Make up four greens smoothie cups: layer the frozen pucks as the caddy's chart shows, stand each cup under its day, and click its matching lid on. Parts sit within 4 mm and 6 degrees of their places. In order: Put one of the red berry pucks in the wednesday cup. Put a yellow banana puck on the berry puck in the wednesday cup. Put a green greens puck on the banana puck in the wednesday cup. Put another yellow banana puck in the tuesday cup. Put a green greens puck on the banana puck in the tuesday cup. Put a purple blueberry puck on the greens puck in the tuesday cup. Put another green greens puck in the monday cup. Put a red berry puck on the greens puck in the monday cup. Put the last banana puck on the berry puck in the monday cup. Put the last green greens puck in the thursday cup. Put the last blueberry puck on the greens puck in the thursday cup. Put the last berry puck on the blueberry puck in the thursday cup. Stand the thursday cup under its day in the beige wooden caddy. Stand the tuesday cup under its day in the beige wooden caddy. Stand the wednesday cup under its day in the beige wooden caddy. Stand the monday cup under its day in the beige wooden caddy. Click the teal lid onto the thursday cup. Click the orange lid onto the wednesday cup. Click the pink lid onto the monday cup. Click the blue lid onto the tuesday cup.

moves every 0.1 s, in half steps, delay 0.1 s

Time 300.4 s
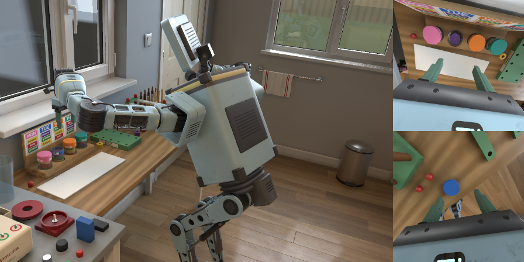C523 R503686748501600500577499564073e577618767 L372656608499600500543501590071e415619548

R490534484499502503500 L552448552499506498500e493468528
R492522490 L543456544e494474525
R497510497 L530468532500502500500e496484518
R499504498 L519482519
L509492507
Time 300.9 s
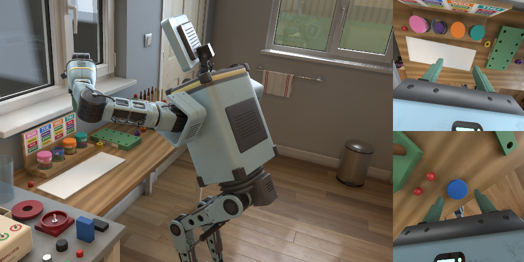C523 R501695745500600500578500563073e572621767 L385642621499600500546501589071e413613556

R500500500
hold
hold
hold
R497520499
R496540499
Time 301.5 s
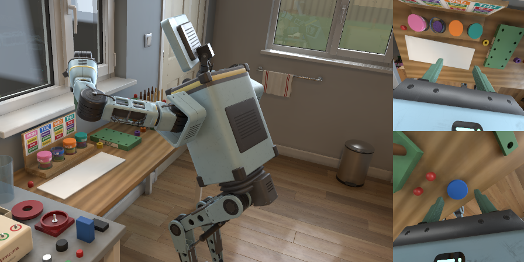C523 R501695745500600500577501563073e572621767 L386642622500600500546500589071e413613556

R497548499
R497542499
R500530500
R500516500
R500506500e491494499
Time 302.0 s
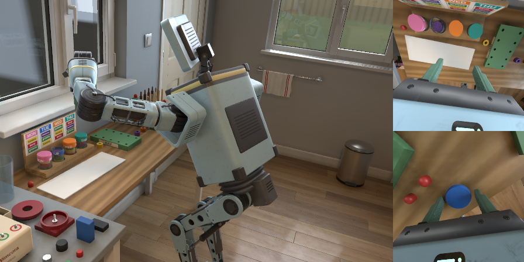C523 R500705744500600500577500563073e569626768 L386642622500600500546500589071e413613556

R500502500e496492499
Re500496500
R500500500500500500478
hold
hold
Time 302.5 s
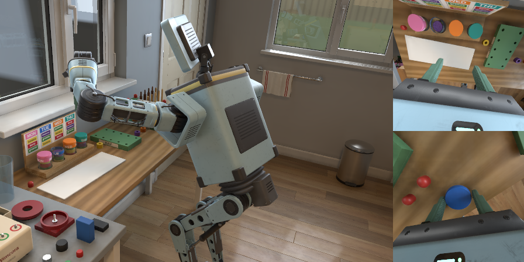C523 R500706744500600500578500563058e569625768 L386642622500600500546500589071e413613556

hold
hold
R500500500500500500493
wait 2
R500482500
R500460500
R500436500
R500418500
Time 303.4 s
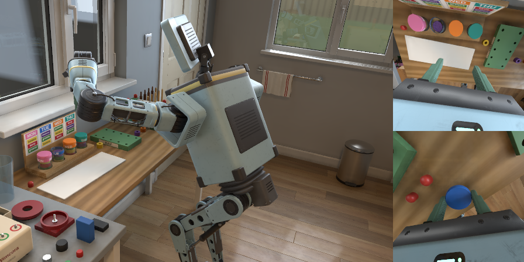C523 R500700744500600500577500563057e571622768 L386642622500600500546500589071e413613556

R500402500
R500394500e513460493
R500392500e510456492
R500394500e506460492
R500406500e504466492
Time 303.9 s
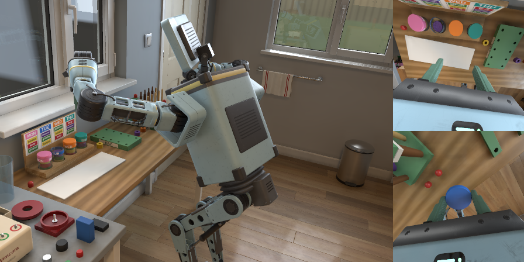C523 R500673744500600500577500563057e574612766 L386642622500600500546500589071e413613556

R498422501e497470492
R498444501
R500466500
R500484500
hold
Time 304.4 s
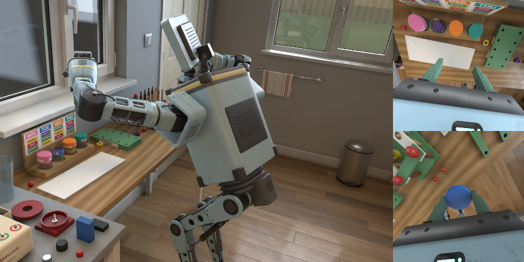C523 R500657744500600500577500563057e574607765 L386642622500600500546500589071e413613556

hold
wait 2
B500500502
B501501508
B503502517
B505503527
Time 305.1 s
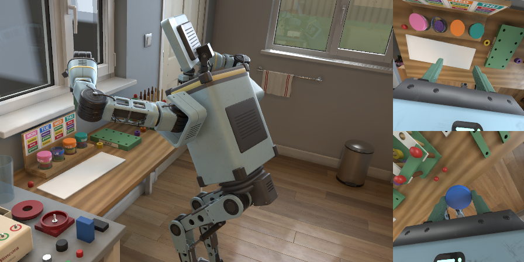C523 R498657744500600500576500564057e573607765 L386642619500600500545501589071e413613555

B507503536
B508504545
B509505552
L500500500 B510506559
B511507565
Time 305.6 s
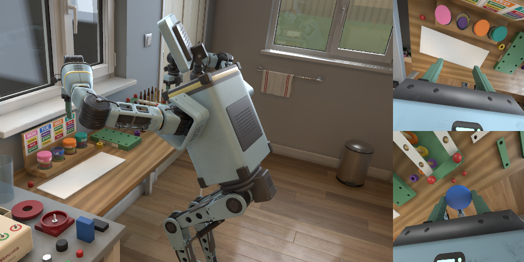C523 R475657736500600500565500576057e548607768 L384642595500600500530501595071e420613537

B512508571
B512508575
B513508579
B513508581
B514509582
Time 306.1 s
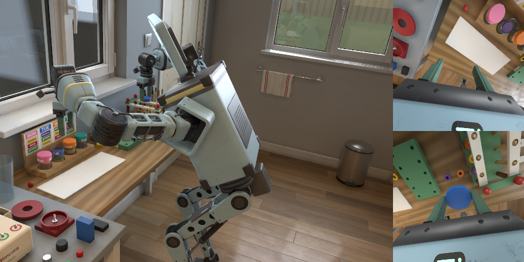C523 R435657710500600500539500592057e492607762 L391642548500600500500500600071e446613502

B514509583
B514509582
B513508580
B513508577
B512508574
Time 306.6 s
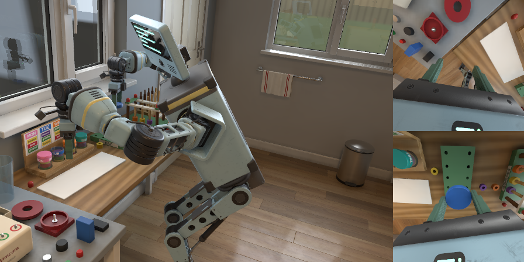C523 R406657674500600500510500599057e444607741 L411642507500600500470500596071e477613479

B512507569
B511506562
B509505555
B508505548
B507504541
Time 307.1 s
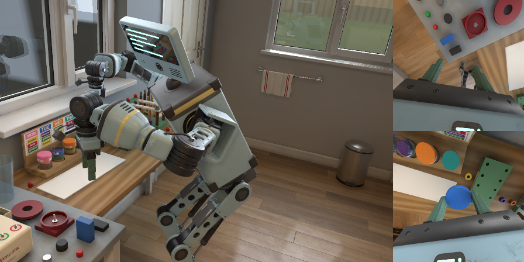C523 R392657643500600500488500599057e414607716 L434642481500600500450500586071e505613468

B505503532
R500500500 B504502523
B502502513
hold
hold
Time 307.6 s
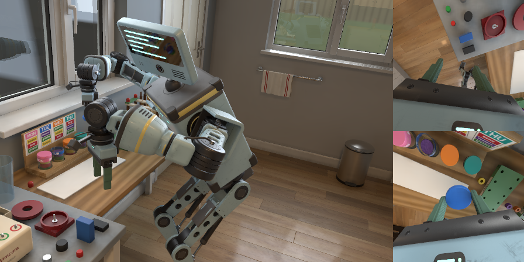C523 R389657631500600500480500598057e405607706 L443642473500600500443500582071e515613466

hold
hold
hold
hold
R488504489500506500500
R474508480500514500500
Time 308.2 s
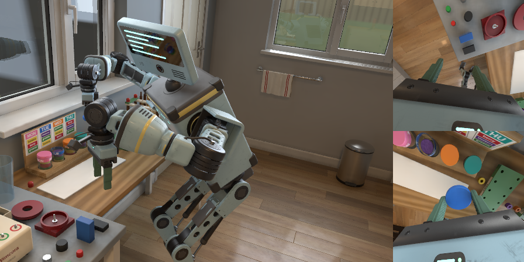C523 R389657631500600500480500598057e406607707 L443642473500600500444500583071e515613466

R458512466500522500500
R449516457500528500500
R440518449501532502500
R433520443501536502500e472494433
R431520442498538501500e475494428
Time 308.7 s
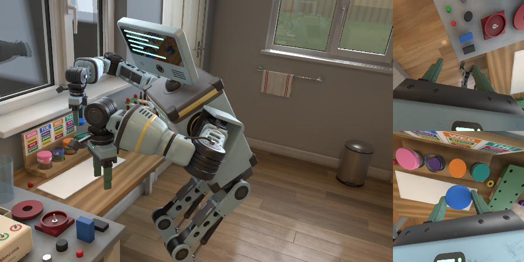C523 R376661620500600500505500600057e398607691 L443642473500600500443501583071e515613466

R431524444498536501500
R438538450499532503500
R449552457501528502500
R467558472501518502500
R485554486
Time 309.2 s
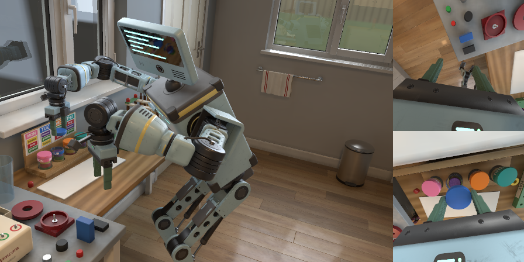C523 R361670608501600500532500595057e393609677 L443642473500600500443501583071e515613466

R497540497498502501500
R501524502
R501512502
R500506500
hold
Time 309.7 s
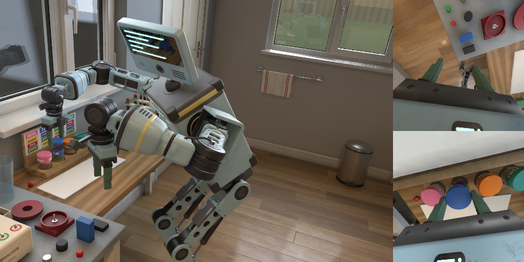C523 R359679606500600500536500593057e392614675 L443642473500600500444500583071e515613466

hold
hold
R501510502
R501522502
R501528502e499504498
R501526502
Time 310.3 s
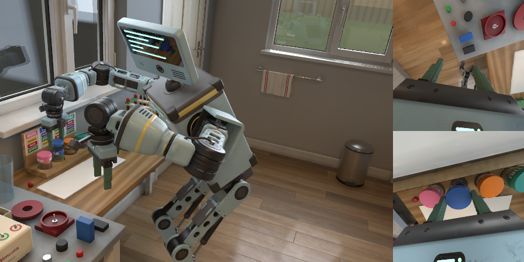C523 R359681606500600500536500593057e392615675 L443642473500600500443500583071e515613466

R501520502
R498516501
R498516501
R500518500
R500518500
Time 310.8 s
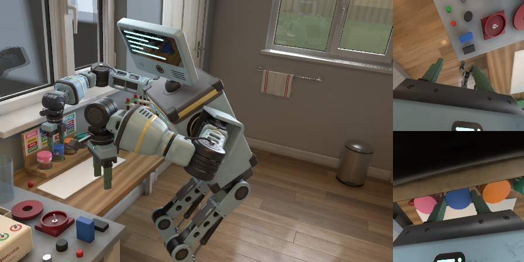C523 R359687606500600500536500593057e391617675 L443642473500600500443500582071e514613466

R500522500
R500526500
R500530500
hold
R500526500
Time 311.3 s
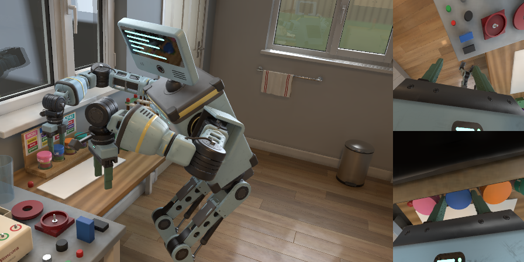C523 R359687606500600500536500593057e391617674 L444642473500600500444500583071e514613466

R500516500
R500506500500500500513
R500504500
hold
hold
hold
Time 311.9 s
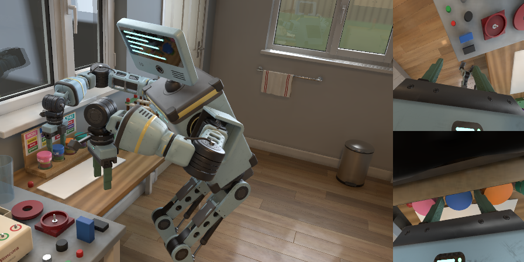C523 R359688606500600500536500593070e391617675 L443642473500600500443500582071e514613466

R500498500
hold
hold
hold
R500482500
R504462499
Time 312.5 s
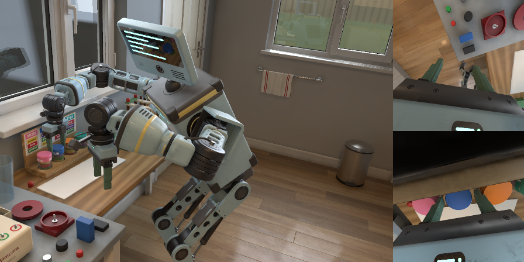C523 R359687606500600500536500593070e391617675 L443642473500600500443500583071e514613466

R513440495
R524428489500500500540
R540422482e509454497
R557422476
R567424472
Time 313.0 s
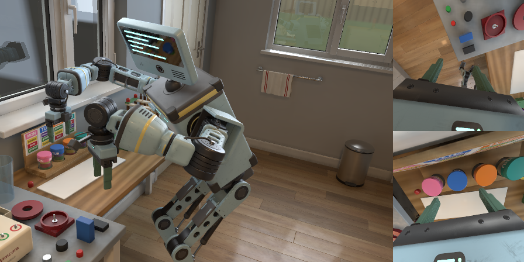C523 R366670604499600500536500593100e393609676 L443642473500600500444500583071e514613466

R569426473
R567426474
R567428472
R561436474
R552446479e514464485
